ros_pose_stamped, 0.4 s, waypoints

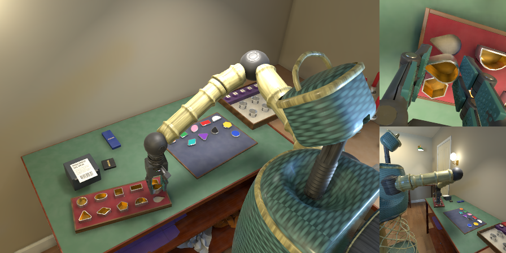R 611 40 75, -1 0 -100, 37 93 0, 41. Camera -117 576 1156, 55 -53 -65, -67 -75 4
pose: {position: {x: 0.6109, y: 0.0404, z: 0.0755}, orientation: {x: -0.190, y: -0.982, z: -0.001, w: 0.003}}
gripper: {position: 0.0410}

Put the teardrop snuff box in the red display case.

pose: {position: {x: 0.5947, y: 0.0465, z: 0.0690}, orientation: {x: -0.190, y: -0.982, z: -0.001, w: 0.003}}
gripper: {position: 0.0352}
